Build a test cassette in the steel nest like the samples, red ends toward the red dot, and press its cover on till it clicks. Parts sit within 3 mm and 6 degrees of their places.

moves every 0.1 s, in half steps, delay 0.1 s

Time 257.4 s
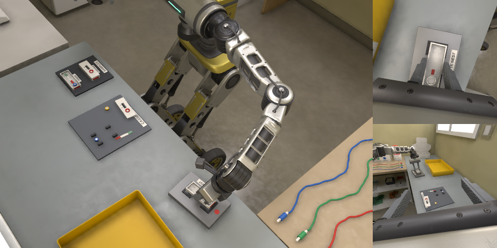C552 R441700533529519406410472466110e425753619 L533772397465591522568508573035e586717448

hold
L500500498500498500500
L498502496
L498506496500498500500
L500508498
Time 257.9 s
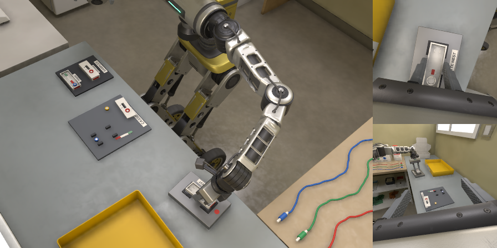C552 R441700533529519406410472466110e425753619 L532772397465591522567508573035e585717448

L500506502
L500504504
L500504504
L500502504
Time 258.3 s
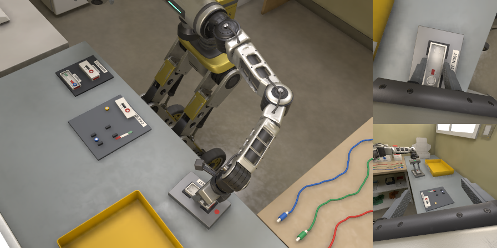C552 R441700533529519406410472466110e425753619 L532773397465591522567508574035e586717448

L500504502508500497500
L500508502516500496500
L500510500514500497500e473504487
L500508498
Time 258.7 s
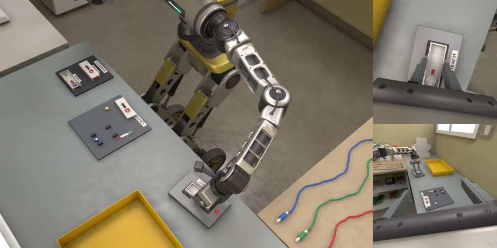C552 R441700533529519406410472466110e425753619 L532774397466590527567503574035e583718447

L500502498502500500500
hold
L500502500
hold
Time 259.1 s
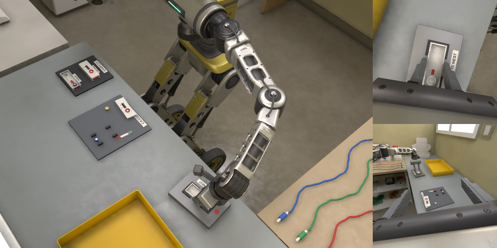C552 R441700533529519406410472466110e425753619 L532775397467590530567500575035e581718446

L500502500500500500510
L500502500500500500509
hold
hold
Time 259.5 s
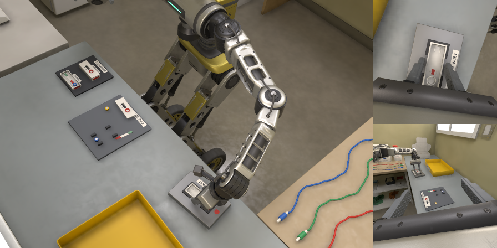C552 R441700533529519406410472466110e425753619 L532775397467590530567500575044e581718446

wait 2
L500488500
L498474502500498500500
L485462514500492500500
L471456529500484500474
